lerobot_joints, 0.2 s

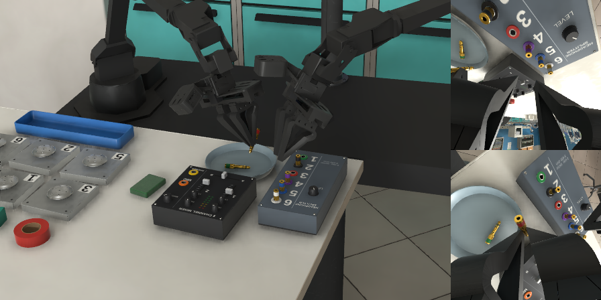R joints 48 29 65 11 64 74, 412 -18 980, 11 39 -92, 46 80 39, 5. L joints 44 23 74 3 48 -19, 476 57 1004, 38 -42 -83, 85 50 14, 24. Camera 1536 362 1623, -82 -31 -49, -33 94 -5
{"right_j1.pos": 48.5, "right_j2.pos": 29.5, "right_j3.pos": 65.2, "right_j4.pos": 11.3, "right_j5.pos": 64.4, "right_j6.pos": 74.0, "right_grip.pos": 8, "left_j1.pos": 44.1, "left_j2.pos": 23.5, "left_j3.pos": 74.1, "left_j4.pos": 2.6, "left_j5.pos": 48.4, "left_j6.pos": -19.0, "left_grip.pos": 36}

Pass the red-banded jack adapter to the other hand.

{"right_j1.pos": 43.9, "right_j2.pos": 26.5, "right_j3.pos": 71.3, "right_j4.pos": 25.9, "right_j5.pos": 58.2, "right_j6.pos": 69.1, "right_grip.pos": 0, "left_j1.pos": 50.8, "left_j2.pos": 19.3, "left_j3.pos": 78.3, "left_j4.pos": -8.7, "left_j5.pos": 45.7, "left_j6.pos": -17.5, "left_grip.pos": 36}
